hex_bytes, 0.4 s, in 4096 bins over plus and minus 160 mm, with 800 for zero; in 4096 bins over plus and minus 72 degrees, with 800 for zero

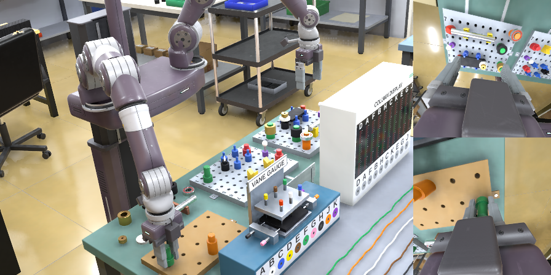R -178 848 1018, 0 100 0, -67 0 -74, 29. L 290 676 1683, 0 100 0, -67 0 -74, 94. Base. Camera 892, -4 46 89, 100 10 0

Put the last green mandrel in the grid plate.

73E52E745800800800FC28028057FF800800800000800800800
